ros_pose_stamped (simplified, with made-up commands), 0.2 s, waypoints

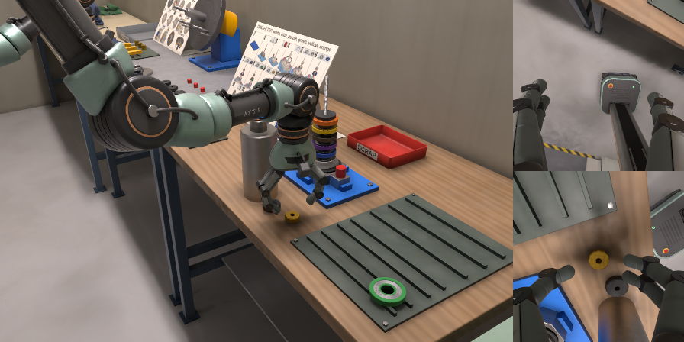R 470 -389 42, 0 0 -100, -82 57 0, 59, tips 0 -39 137, 12 38 138, -12 38 138. L 457 259 180, 0 0 -100, 0 -100 0, 126, tips 0 75 145, 12 -74 147, -12 -74 147. Base. Camera -168 -852 550, 66 58 -48, 64 -76 -3
right_pose: {position: {x: 0.4703, y: -0.3895, z: 0.0424}, orientation: {x: -0.464, y: 0.886, z: 0.000, w: 0.000}}
right_gripper: {position: 0.0591}
right_thumb: {thumb_x: 0.0000, thumb_y: -0.0385, thumb_z: 0.1370}
right_index: {index_x: 0.0115, index_y: 0.0377, index_z: 0.1382}
right_middle: {middle_x: -0.0115, middle_y: 0.0376, middle_z: 0.1381}
left_pose: {position: {x: 0.4574, y: 0.2592, z: 0.1800}, orientation: {x: 1.000, y: 0.000, z: -0.001, w: 0.000}}
left_gripper: {position: 0.1261}
left_thumb: {thumb_x: 0.0000, thumb_y: 0.0751, thumb_z: 0.1454}
left_index: {index_x: 0.0115, index_y: -0.0741, index_z: 0.1465}
left_middle: {middle_x: -0.0115, middle_y: -0.0741, middle_z: 0.1465}
base: {forward: 0.0000, left: 0.0000, turn_left: 0.000}

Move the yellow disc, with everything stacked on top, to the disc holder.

right_pose: {position: {x: 0.4701, y: -0.3895, z: 0.0437}, orientation: {x: -0.464, y: 0.886, z: 0.001, w: -0.001}}
right_gripper: {position: 0.0595}
right_thumb: {thumb_x: 0.0000, thumb_y: -0.0387, thumb_z: 0.1370}
right_index: {index_x: 0.0115, index_y: 0.0380, index_z: 0.1384}
right_middle: {middle_x: -0.0115, middle_y: 0.0380, middle_z: 0.1383}
left_pose: {position: {x: 0.4580, y: 0.2592, z: 0.1796}, orientation: {x: 1.000, y: 0.000, z: -0.001, w: 0.000}}
